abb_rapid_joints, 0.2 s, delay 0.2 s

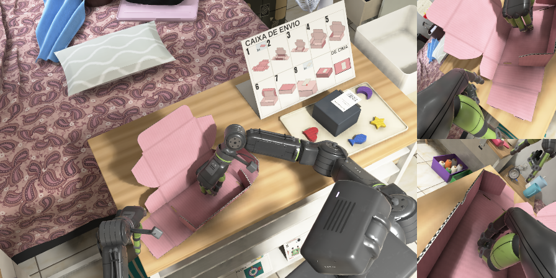R joints 61 18 -56 75 84 -76 -46, 515 -5 15, 0 2 -100, 0 100 2, 0, tips 16 35 121, 22 44 123, 6 42 121, -10 43 56, -22 42 51. L joints 60 56 -49 97 82 -73 -9, 515 262 92, -4 2 -100, -74 67 4, 73, tips 15 13 123, 16 -106 123, 6 -44 74, -10 -40 66, -22 -39 59. Torso joints 333. Base. Camera -99 410 1347, 48 -33 -81, -62 -78 -5
T_ROB_R: MoveAbsJ [60.9,18.2,-56.1,74.7,83.5,-76.0,-46.3], vmax, fine, tool0;
T_ROB_R: g_MoveTo 0.0;
T_ROB_R: Set_thumb [16.0,34.6,121.3];
T_ROB_R: Set_index [21.8,43.9,122.6];
T_ROB_R: Set_middle [5.8,42.1,121.2];
T_ROB_R: Set_ring [-10.2,42.9,56.1];
T_ROB_R: Set_little [-21.8,41.6,51.2];
T_ROB_L: MoveAbsJ [60.1,56.3,-48.5,97.0,81.9,-73.4,-9.3], vmax, fine, tool0;
T_ROB_L: g_MoveTo 72.6;
T_ROB_L: Set_thumb [15.3,12.6,122.8];
T_ROB_L: Set_index [15.7,-106.2,123.2];
T_ROB_L: Set_middle [5.9,-43.8,73.9];
T_ROB_L: Set_ring [-9.7,-40.4,65.9];
T_ROB_L: Set_little [-21.5,-39.4,59.5];
Set_torso [333.3];
Set_base [0.0,0.0,0.0];

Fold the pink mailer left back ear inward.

T_ROB_R: MoveAbsJ [59.3,18.0,-56.5,73.7,83.3,-74.7,-47.7], vmax, fine, tool0;
T_ROB_R: Set_thumb [17.2,45.6,118.5];
T_ROB_R: Set_index [21.2,40.6,121.1];
T_ROB_R: Set_middle [5.6,41.4,120.9];
T_ROB_R: Set_ring [-10.7,42.6,55.6];
T_ROB_R: Set_little [-21.3,41.4,51.4];
T_ROB_L: MoveAbsJ [62.7,44.1,-51.6,77.3,78.0,-70.3,-18.8], vmax, fine, tool0;
T_ROB_L: g_MoveTo 72.8;
T_ROB_L: Set_thumb [15.2,12.7,123.2];
T_ROB_L: Set_index [15.6,-106.3,123.1];
T_ROB_L: Set_middle [5.9,-43.9,74.0];
T_ROB_L: Set_ring [-9.7,-40.4,66.0];
T_ROB_L: Set_little [-21.5,-39.6,59.2];
Set_torso [334.5];
Set_base [0.0,-0.1,0.0];
